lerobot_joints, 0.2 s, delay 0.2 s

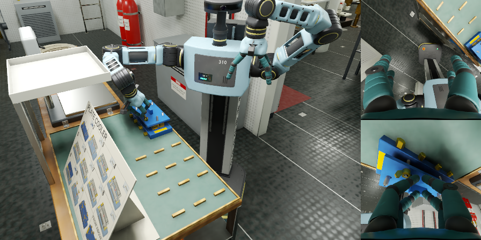R joints 100 61 -94 106 -63 110 -36, 365 -262 108, -45 4 -89, -9 -100 0, 3, tips 19 -10 131, 19 9 131, -19 10 132, -19 -10 131. L joints 157 39 -118 97 -40 104 -39, 372 175 341, 0 0 -100, 0 -100 0, 112, tips 19 66 131, 19 -66 131, -19 -66 131, -19 66 131. Torso joints 625. Base. Camera 1203 235 710, -77 -29 -56, -34 94 -2
{"right_j1.pos": 99.9, "right_j2.pos": 61.3, "right_j3.pos": -94.3, "right_j4.pos": 105.8, "right_j5.pos": -63.2, "right_j6.pos": 109.6, "right_j7.pos": -36.2, "right_grip.pos": 2, "right_thumb_x.pos": 19.0, "right_thumb_y.pos": -9.6, "right_thumb_z.pos": 131.4, "right_index_x.pos": 18.6, "right_index_y.pos": 9.3, "right_index_z.pos": 131.2, "right_middle_x.pos": -18.6, "right_middle_y.pos": 9.7, "right_middle_z.pos": 131.5, "right_ring_x.pos": -18.6, "right_ring_y.pos": -9.7, "right_ring_z.pos": 130.9, "left_j1.pos": 156.8, "left_j2.pos": 39.1, "left_j3.pos": -118.1, "left_j4.pos": 96.6, "left_j5.pos": -39.7, "left_j6.pos": 103.9, "left_j7.pos": -39.1, "left_grip.pos": 100, "left_thumb_x.pos": 18.6, "left_thumb_y.pos": 66.1, "left_thumb_z.pos": 131.0, "left_index_x.pos": 18.6, "left_index_y.pos": -66.1, "left_index_z.pos": 131.0, "left_middle_x.pos": -18.6, "left_middle_y.pos": -66.1, "left_middle_z.pos": 131.0, "left_ring_x.pos": -18.6, "left_ring_y.pos": 66.1, "left_ring_z.pos": 131.0, "t1.pos": 624.9, "forward.pos": 0.0, "left.pos": 0.0, "turn_left.pos": 0.0}

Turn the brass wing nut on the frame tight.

{"right_j1.pos": 99.5, "right_j2.pos": 60.0, "right_j3.pos": -93.7, "right_j4.pos": 109.7, "right_j5.pos": -61.4, "right_j6.pos": 107.8, "right_j7.pos": -31.2, "right_grip.pos": 3, "right_thumb_x.pos": 17.9, "right_thumb_y.pos": -9.3, "right_thumb_z.pos": 130.4, "right_index_x.pos": 18.6, "right_index_y.pos": 9.7, "right_index_z.pos": 131.4, "right_middle_x.pos": -18.6, "right_middle_y.pos": 9.6, "right_middle_z.pos": 131.5, "right_ring_x.pos": -18.6, "right_ring_y.pos": -10.0, "right_ring_z.pos": 131.4, "left_j1.pos": 156.8, "left_j2.pos": 39.1, "left_j3.pos": -118.1, "left_j4.pos": 96.7, "left_j5.pos": -39.7, "left_j6.pos": 103.9, "left_j7.pos": -39.1, "left_grip.pos": 100, "left_thumb_x.pos": 18.6, "left_thumb_y.pos": 66.1, "left_thumb_z.pos": 131.0, "left_index_x.pos": 18.6, "left_index_y.pos": -66.1, "left_index_z.pos": 131.0, "left_middle_x.pos": -18.6, "left_middle_y.pos": -66.1, "left_middle_z.pos": 131.0, "left_ring_x.pos": -18.6, "left_ring_y.pos": 66.1, "left_ring_z.pos": 131.0, "t1.pos": 624.8, "forward.pos": -0.1, "left.pos": -0.1, "turn_left.pos": 0.0}
